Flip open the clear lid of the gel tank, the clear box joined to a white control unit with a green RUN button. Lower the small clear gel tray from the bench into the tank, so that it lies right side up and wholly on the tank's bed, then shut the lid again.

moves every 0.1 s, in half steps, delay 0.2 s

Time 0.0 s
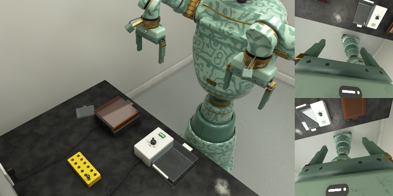C543 R502637461500600501429499571110e487589531 L574630395501600500430500571110e642595396

hold
R500504500 L500504500
R500518500e498514498 L500518500e502504504
R500534500e494532497 L500534500e503512504
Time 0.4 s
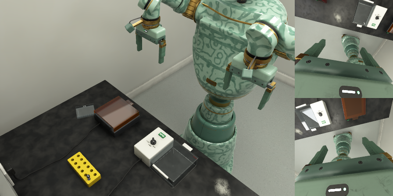C543 R502638461500600501429499571110e487589531 L573630395501600500430500571110e642596396

R498546500e490542497 L498546500e504526500
R498550500e490542497 L498548498e502530498
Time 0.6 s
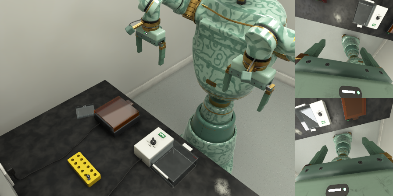C543 R502642461500600501429499570110e486593531 L574634395501600500430500571110e643597397

R500548500e490544497 L500546500e500534496
R502542500e490544497 L502542502e500536496
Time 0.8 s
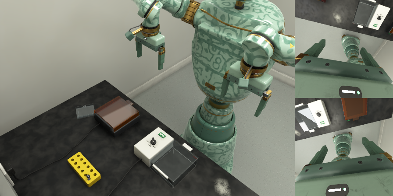C543 R501648461500600501429499571110e485598531 L573640394501600500430500571110e643601396

R502542500e488544497 L502544500e500536496
R502540502e490542497 L500540500e500534496
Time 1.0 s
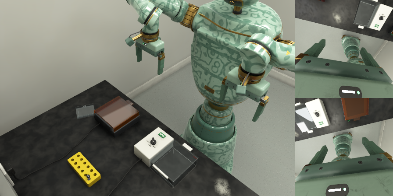C543 R501653460500600501429499571110e484603530 L573645394501600500430500571110e643605396

R500538502e490542497 L502538502e500536496
R502534502e490540497 L502532504e500534496
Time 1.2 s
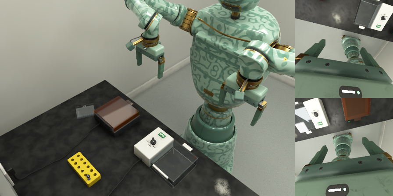C543 R501657460500600501429499570110e483607530 L573650394501600500430500571110e644609395

R504522502e494530497 L502520502e500524500
R504506502 L504506502e502508502
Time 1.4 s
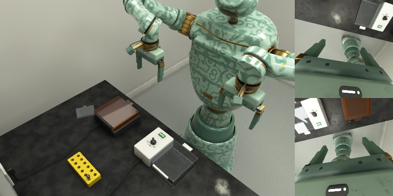C543 R501661461500600501429499571110e481612530 L573654395501600500430500571110e644613395

Le502498502
hold
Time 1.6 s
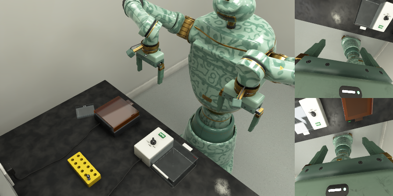C543 R502662461500600501429499571110e481614530 L573655394501600501430500571110e644614395

hold
R498502500
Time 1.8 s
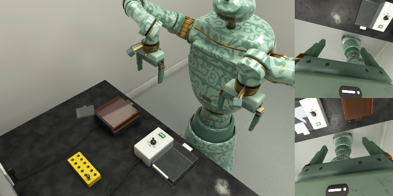C543 R502662461500600501429499571110e481613530 L574655395501600500430500571110e644613396

L498504502498500502500
L489516509495496507500
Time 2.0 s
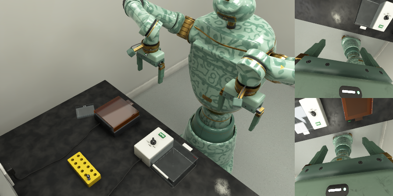C543 R502662461500600501429499570110e481613530 L574655395501600501430500571110e644613395

L480534518492490513495
L467552524489486521500
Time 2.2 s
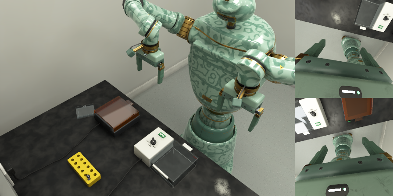C543 R502662461500600501429499571110e481613530 L572656395498600499429500570110e644614395

L458564529487482527496
L456568531484482530500
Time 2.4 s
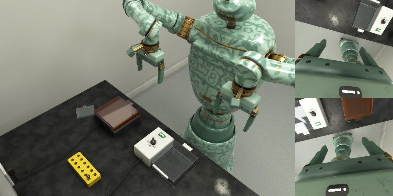C543 R502662461500600501429499571110e481613530 L569662398492599494425497566105e645617394

L456568531484482530496
L456570531484482530500
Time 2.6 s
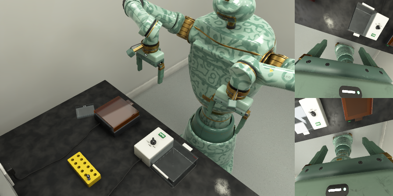C543 R502662461500600501429499571110e481613530 L564670401482597487421493561101e645620392

L456568531482482530496
L458568533482482530500
